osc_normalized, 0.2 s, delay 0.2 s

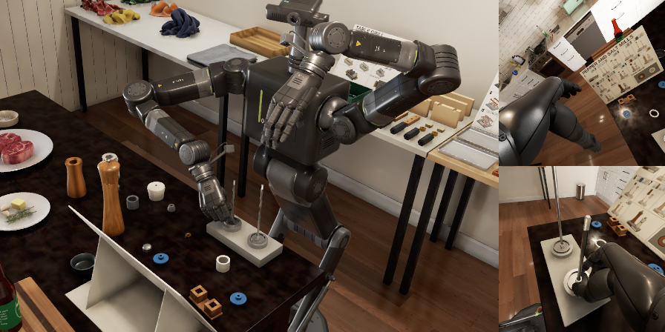R 292 40 64, -37 35 -86, 69 72 0, 8, tips 15 30 125, 16 64 126, 7 43 71, -10 40 63, -22 39 57. L 398 279 491, 0 0 -100, -100 0 0, 96, tips 15 12 123, 21 -106 124, 4 -106 125, -13 -107 122, -28 -104 102. Base. Camera 1270 932 1056, -65 -56 -52, -68 73 7

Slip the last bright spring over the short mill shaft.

[0.007, -0.012, 0.054, 0.000, 0.000, 0.000, 0.81, 0.000, 0.000, 0.000, 0.000, 0.000, 0.000, 0.000, 0.000, 0.000, 0.000, 0.000, 0.007, -0.003, -0.002, 0.006, 0.000, 0.000, 0.000, 0.000, 0.000, 0.000, -1.00, 0.000, 0.000, 0.000, 0.000, 0.000, 0.000, 0.000, 0.000, 0.000, 0.000, 0.000, 0.000, 0.000, 0.000, 0.000, 0.000, 0.000, 0.000]
